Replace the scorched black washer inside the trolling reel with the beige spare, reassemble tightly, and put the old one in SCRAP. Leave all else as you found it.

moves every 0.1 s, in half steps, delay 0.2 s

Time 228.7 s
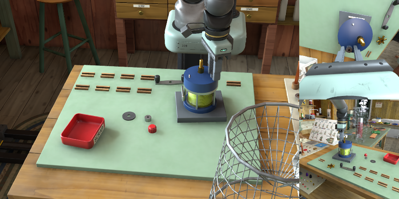C537 R534682515500600500457500590028e524594600

R500500500501388502500
R500500500501388502500
R500502500500390500500e468508497
R500500500500390500500
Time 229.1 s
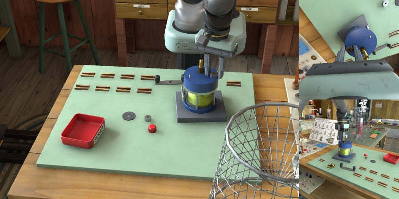C537 R534682515500600500407500538028e520595600

R498500501500388500500
R502500499500388500500
R500500500500396500500
R500500500500436500500
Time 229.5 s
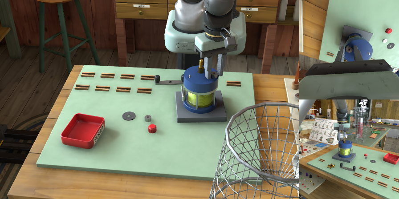C537 R534682515500600500410500455028e513596599

R500500500500478500500
hold
hold
R500500500500500500472
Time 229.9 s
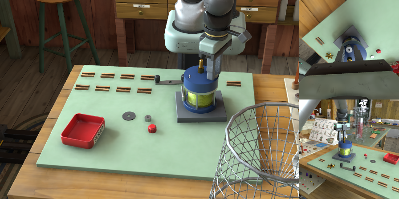C537 R534682515500600500443500418028e510598599

hold
hold
hold
R500500500500508500500
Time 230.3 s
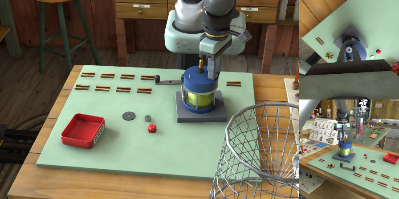C537 R534682515500600500443500418019e510598599

R500500500500542500500
R500500500500580500500
R500500500500596500500
R500500500500598500500e520494503
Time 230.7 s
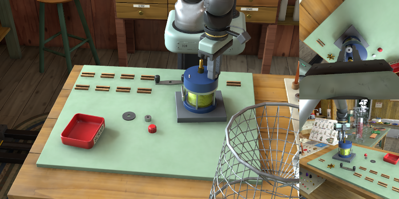C537 R534682515500600500426500432019e513597599

R500500500500598500500
R500500500500600500500
R500500500500600500500
R500500500500600500500
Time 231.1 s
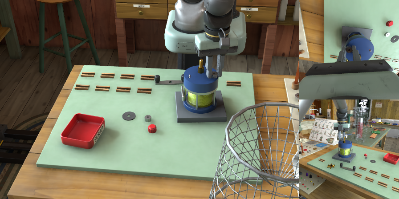C537 R534682515500600500400500501019e518595600

R500500500500598500500
R500500500499596498500
R500500500499588498500
R500500500499576498500
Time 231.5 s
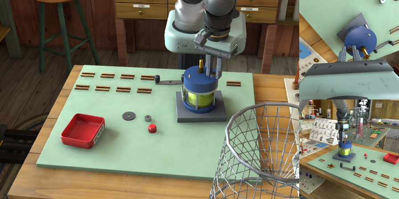C537 R534682515500600500422500562019e522595600

R500500500500558500500
R500500500499540498500
R500500500499522498500
hold
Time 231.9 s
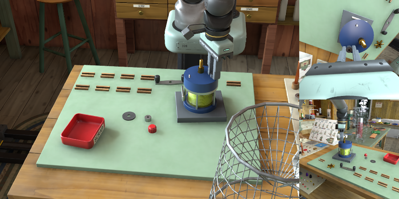C537 R534682515500600500468499595019e526594600

hold
R500500500500524500500
R500500500500548500500e504498502
R500500500500554500500
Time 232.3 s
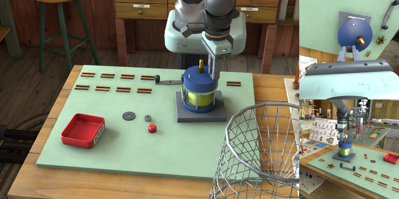C537 R534682515500600500477500597019e526594600

R500500500500556500500
R500500500498564501500
R500500500498570501500
R500500500500560500500
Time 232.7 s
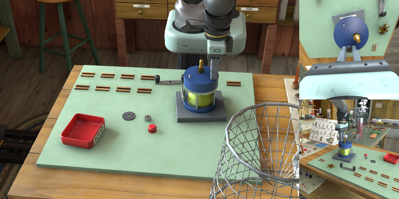C537 R534682515500600500515500599019e528594600

R500500500500542500500
R500500500500524500500
hold
hold
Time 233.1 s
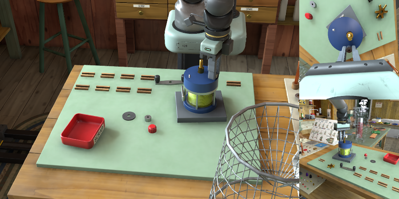C537 R534682515500600500554500584018e531594600

R500500500500504500510
hold
hold
hold
